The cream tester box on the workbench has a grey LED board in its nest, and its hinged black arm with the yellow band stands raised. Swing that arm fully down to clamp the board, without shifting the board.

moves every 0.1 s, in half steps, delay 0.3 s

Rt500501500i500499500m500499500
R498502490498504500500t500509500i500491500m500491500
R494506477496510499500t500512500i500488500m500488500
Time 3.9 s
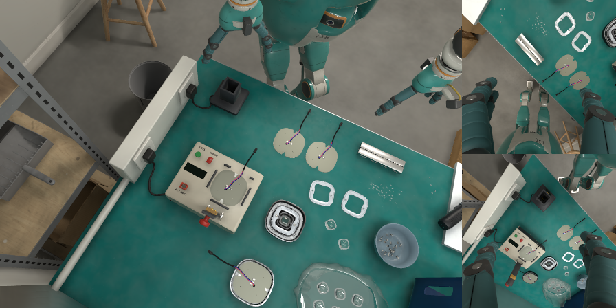C569 R512654375499600500595500531126t500425646i512574647m488574647e582613391 L620677356500600501405500469126t500575645i512426647m488426647e675637403

R488512451494516499500t500511500i500489500m500489500
R482520428492520500500t500508499i500490499m500490499
R480524410491522498500t500506500i500489500m500489500
R478526400489524498500t500506500i500489500m500489500e467528459
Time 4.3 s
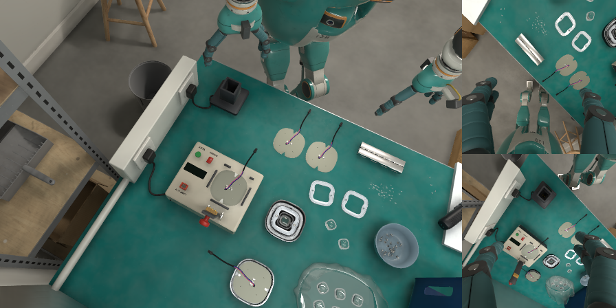C569 R511655371500600498596501526111t500435646i512563647m488563647e582614390 L620677356500600501405500469126t500575645i512426647m488426647e675637403

R477526397489524498500t500506500i500488500m500488500e466528461
R477526397489524498500t500507500i500489500m500489500e464528463
R477528397490524500500t500508500i500489500m500489500e463526466
R476530395488524501500t500509500i500488500m500488500
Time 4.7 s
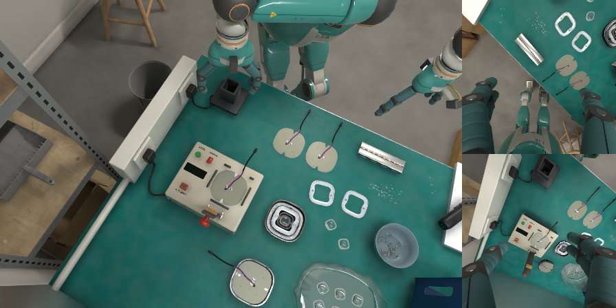C569 R507661351500600492600501510091t500443646i512551647m488551647e576620381 L620677356500600501405500469126t500575645i512426647m488426647e675637403

R474530395487524499500t500509500i500495500m500495500
R475532397487524499500t500509500i500495500m500495500
R475532397488522501500t500508500i500497500m500497500
R477534397488522501500t500500499i500499500m500499500
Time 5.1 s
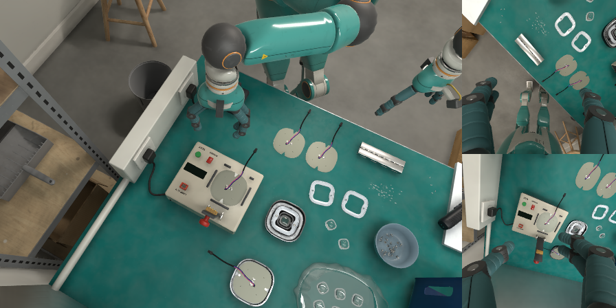C569 R502667328498599485600500492067t500453646i512537647m488537647e567626373 L620677356500600501405500469126t500575645i512426647m488426647e675637403

R476536401487524499500t500508499i500492499m500492499
R477538405487524499500t500504500i500499500m500499500
R479538413487522499500t500505500
R479538423490522500500t500502500i500502500m500502500
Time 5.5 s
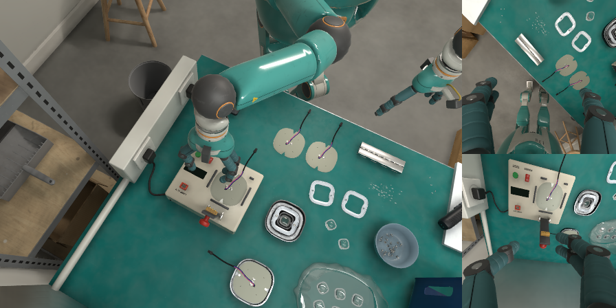C569 R497675306496598479597498475058t500460645i512534647m488534647e556633366 L620677356500600501405500469126t500575645i512426647m488426647e675637403

R483534438490520500500
R487532454492516500500
R491524471494512499500
R494516485496506499500
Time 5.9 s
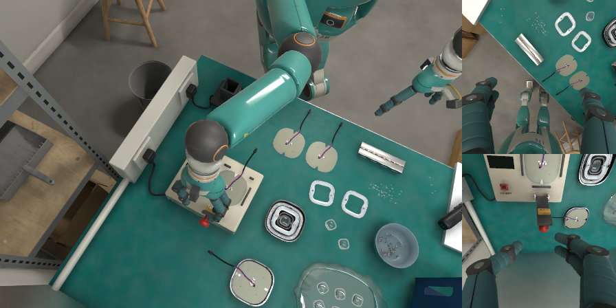C569 R494682290493596474592496460051t500465645i512533647m488533647e543640362 L620677356500600501405500469126t500575645i512426647m488426647e675637403

R497508495496502501500
hold
hold
R502504500i500499500m500499500
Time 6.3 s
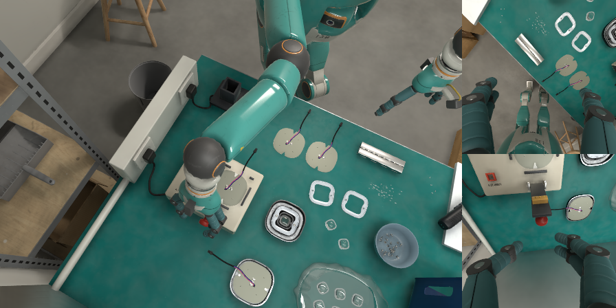C569 R491688283491595470588493452050t500466645i512533647m488533647e538644361 L620677356500600501405500469126t500575645i512426647m488426647e675637403

R507522502t500501500
R513544503t500505499i500496499m500496499
R515556502t500507500i500493500m500493500
R512556505t500511500i500488500m500488500
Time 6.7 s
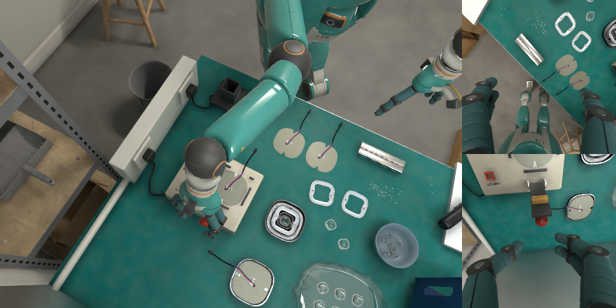C569 R492689283491595470588493452050t500466645i512533647m488533647e539645361 L620677356500600501405500469126t500575645i512426647m488426647e675637403

R507544504t500511501i500489501m500489501
R505528503t500511500i500489500m500489500
R500514502t500504499i500496499m500496499
Rt500502500i500497500m500497500
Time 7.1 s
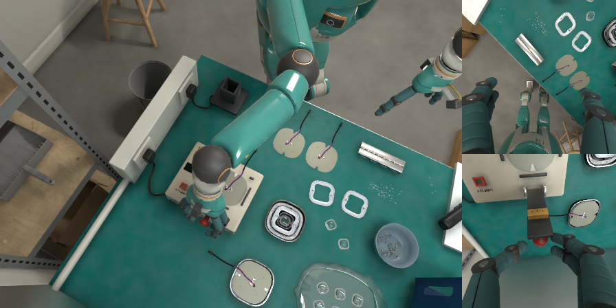C569 R494701284491595470588493452033t500475645i512524647m488524647e545651360 L620677356500600501405500469126t500575645i512426647m488426647e675637403

R500500500t500503499i500497499m500498499
Rt500508498i500493498m500494498
R500498502t500512496i500490497m500491497
R506494509498500500500t500509497i500492497m500494498
R513488519495500503500i500491497m500496499
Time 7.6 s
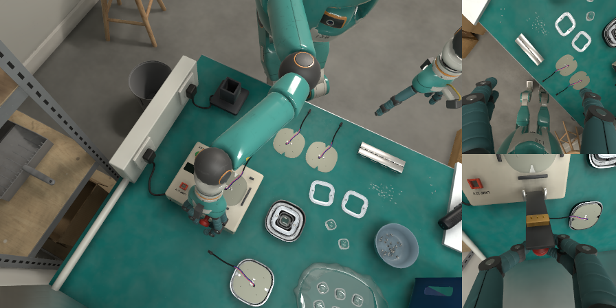C569 R495703284491595470588493452018t500482645i512517647m488517646e546653360 L620677356500600501405500469126t500575645i512426647m488426647e675637403

R523484534489498505500
R528484547485496508500t500506498
R535490557486496510500t500504499i500494498m500501501
R536496563484496510500t500503499m500502501
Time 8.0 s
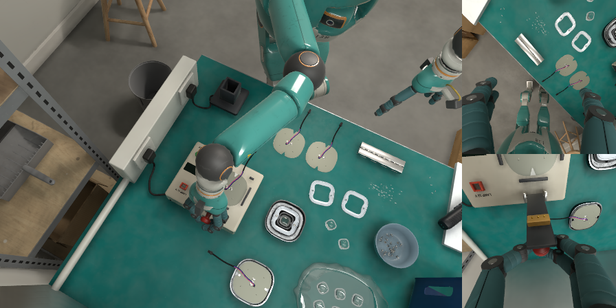C569 R495702286490594468588493452010t500486644i512516646m488510644e550652361 L620677356500600501405500469126t500575645i512426647m488426647e675637403

R536504563482496511500t500502499i500496499m500503501e591498542
R536512563484496510500t500501500i500497499m500503501e585512543
R534522562484498512500t500500501m500503501e576528543
R531532558484498512500t500501500i500497499e569536545
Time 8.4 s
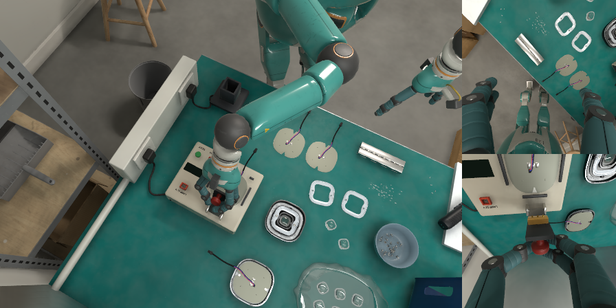C569 R502701298485589457589493455010t500486644i512516646m488510644e570651367 L620677356500600501405500469126t500575645i512426647m488426647e675637403

R529540553484498512500i500498499m500502501e560544545
R524548546486498512500t500501499e552556543
R520552538486500512500i500498499m500502501e543564543
R515548529486500512500t500501499e535560541
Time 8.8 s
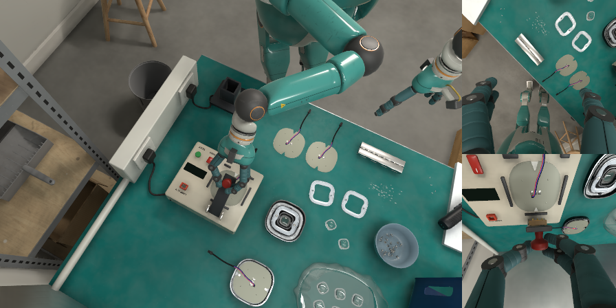C569 R509706310479581445591495458014t500484646i512516647m488513645e587656376 L620677356500600501405500469126t500575645i512426647m488426647e675637403

R512546522490500509500e525556535
R508540515491500506500t500503499i500496499m500499500e517546527
R504526507t500505498i500494498m500498499
R503516505499500502500t500506498i500493498m500497499
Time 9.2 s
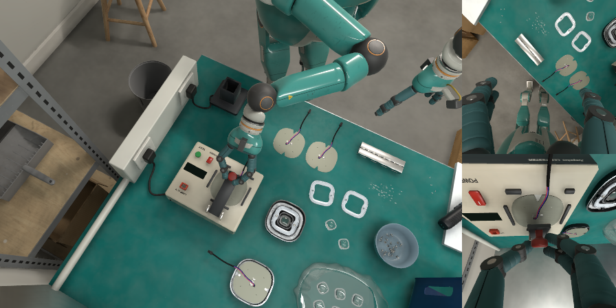C569 R513716318473572436591499460017t500482646i512518647m488514646e597669386 L620677356500600501405500469126t500575645i512426647m488426647e675637403

Ri500495498
Ri500496499
R502506501
hold
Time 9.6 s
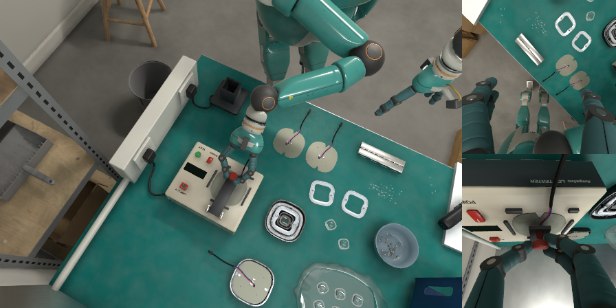C569 R513722320470568433591500459015t500483645i512516647m488514646e599676390 L620677356500600501405500469126t500575645i512426647m488426647e675637403

Rt500504499i500497499m500498499
R502504500t500501500i500499500m500499500
R500502500t500499500i500501500m500501500
Rt500498500i500502500m500502500
Rt500497500i500504500m500504500
Rt500496500i500505500m500505500
Ri500507500m500506500
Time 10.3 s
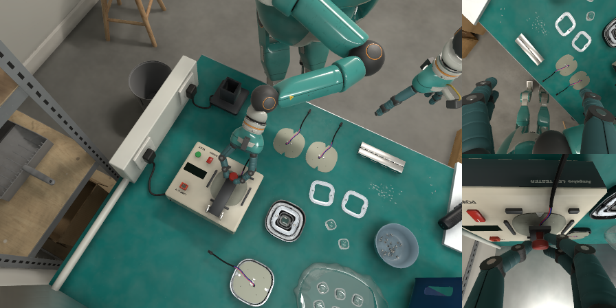C569 R513722320470568433591500459016t500482646i512516647m488514646e599676390 L620677356500600501405500469126t500575645i512426647m488426647e675637403

Rt500497500
Ri500506501
Ri500506501
R500496502t500496500i500505500m500505500
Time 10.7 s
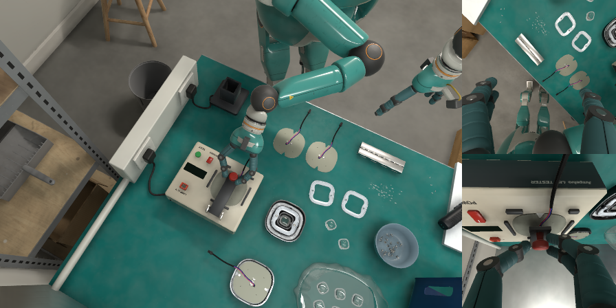C569 R513722320470568433591500459025t500478646i512520646m488520646e599676390 L620677356500600501405500469126t500575645i512426647m488426647e675637403

R505478513t500488500i500511500m500513500
R510458522t500480500i500518500m500521500
R513434530t500475500i500523500m500525500
R516418533t500475500i500526500m500527500e521440518
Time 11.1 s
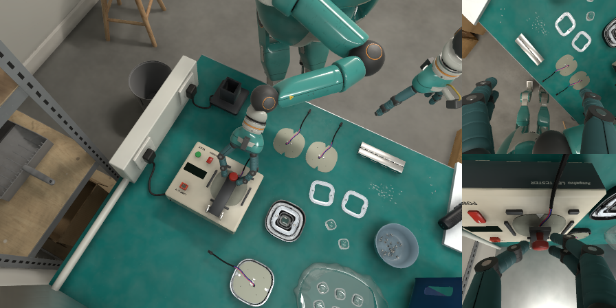C569 R514721321470568433591500459034t500474646i512527646m488524646e599676390 L620677356500600501405500469126t500575645i512426647m488426647e675637403

R513410530t500474500i500523500m500526500e518430516
R510410524t500477500i500524500m500524500e512432514
R506428517t500486500e507446511
R504454509t500493500i500509499m500508499
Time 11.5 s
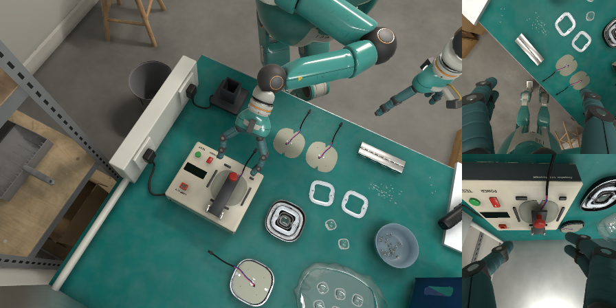C569 R517706327470568433591500460091t500446646i512553647m488554647e603668393 L620677356500600501405500469126t500575645i512426647m488426647e675637403

R501476504500500498500t500495499
Rt500497499
R500498500
hold
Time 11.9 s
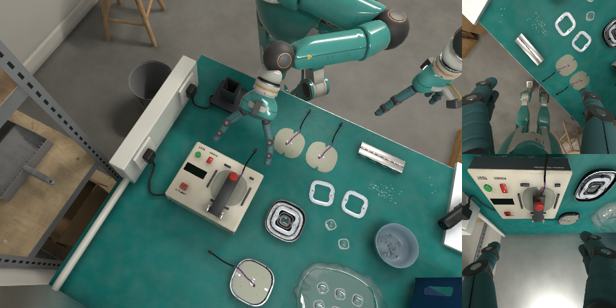C569 R518692330470568433592501460126t500427646i512573647m488573647e605656396 L620677356500600501405500469126t500575645i512426647m488426647e675637403

hold
hold
hold
hold
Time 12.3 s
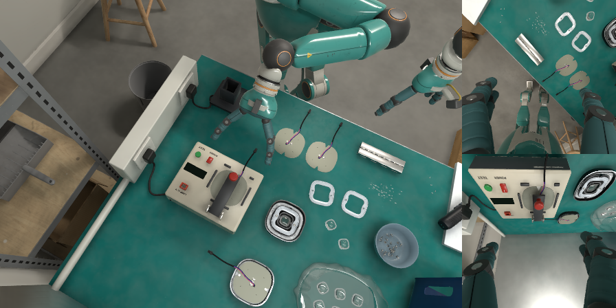C569 R518691330471568433592500460126t500425645i512574647m488574646e605655395 L620677356500600501405500469126t500575645i512426647m488426647e675637403

hold
hold
hold
hold
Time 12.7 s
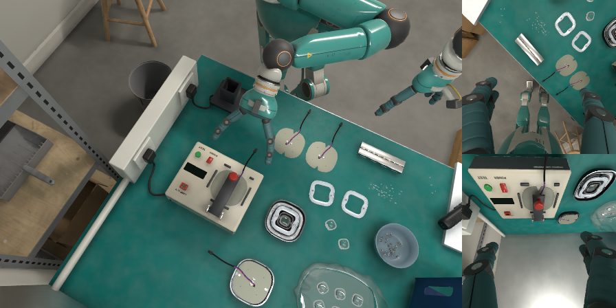C569 R518691330471568433592500460126t500425645i512574647m488574646e605655396 L620677356500600501405500469126t500575645i512426647m488426647e675637403

done
